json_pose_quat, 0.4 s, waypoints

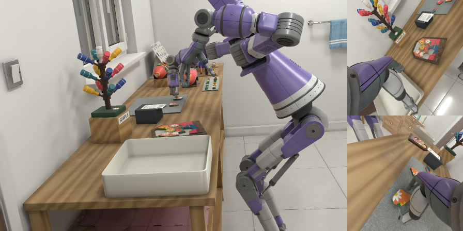R 558 -387 24, 1 -10 -100, -16 98 -10, 31, tips 16 15 108, 16 79 108, 6 43 74, -10 40 66. L 231 413 285, -27 18 -94, -94 16 30, 96, tips 15 12 123, 21 -106 124, 4 -106 125, -12 -107 122. Base. Camera -87 1833 560, 28 -92 -27, -96 -26 -11
{"right": {"position": [0.558, -0.387, 0.024], "rotation": [0.003, -0.081, 0.995, -0.049], "gripper": 0.031, "thumb": [0.016, 0.015, 0.108], "index": [0.016, 0.079, 0.108], "middle": [0.006, 0.043, 0.074], "ring": [-0.010, 0.040, 0.066]}, "left": {"position": [0.231, 0.413, 0.285], "rotation": [0.047, 0.626, -0.762, -0.159], "gripper": 0.096, "thumb": [0.015, 0.012, 0.123], "index": [0.021, -0.106, 0.124], "middle": [0.004, -0.106, 0.125], "ring": [-0.012, -0.107, 0.122]}, "base": [0.000, 0.000, 0.000]}

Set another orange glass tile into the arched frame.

{"right": {"position": [0.553, -0.387, 0.010], "thumb": [0.015, 0.015, 0.108], "index": [0.015, 0.079, 0.109]}, "left": {"position": [0.232, 0.412, 0.285]}}
